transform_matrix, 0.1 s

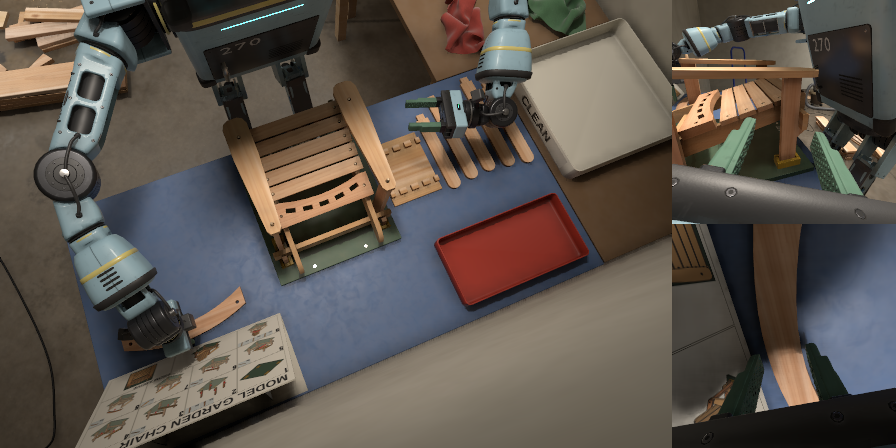R 612 -403 32, 0 -1 -100, -100 -1 0, 46. L 352 276 173, -35 -94 -2, -92 34 -19, 60. Base. Camera 782 -126 1112, -25 13 -96, 38 93 3
right matrix: 0.009 -1.000 0.003 0.612 -1.000 -0.009 -0.007 -0.403 0.007 -0.003 -1.000 0.032; gripper: 0.046
left matrix: -0.184 -0.920 -0.347 0.352 0.046 0.345 -0.938 0.276 0.982 -0.189 -0.021 0.173; gripper: 0.060
base: 0.000 0.000 0.000

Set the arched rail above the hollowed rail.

right matrix: 0.008 -1.000 0.004 0.612 -1.000 -0.008 -0.007 -0.403 0.007 -0.004 -1.000 0.019
left matrix: -0.185 -0.920 -0.347 0.352 0.046 0.345 -0.938 0.276 0.982 -0.189 -0.021 0.173
